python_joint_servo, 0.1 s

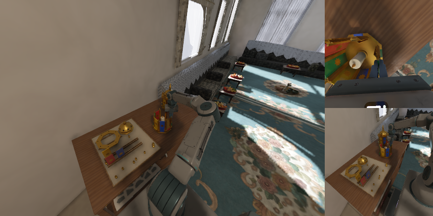R joints -96 -71 -111 81 -66 74 35, 462 -430 138, -1 -1 -100, -71 -71 1, 3. Torso joints 532. Base. Camera -13 121 796, 58 -54 -61, -68 -74 1
arm.servo_j([-1.679, -1.231, -1.941, 1.415, -1.148, 1.289, 0.608])
arm.gripper.move(0.003)
torso.move(0.532)
base.move(0.000, 0.000, 0.000)

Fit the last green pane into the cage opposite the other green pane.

arm.servo_j([-1.679, -1.235, -1.944, 1.420, -1.152, 1.283, 0.611])
arm.gripper.move(0.000)
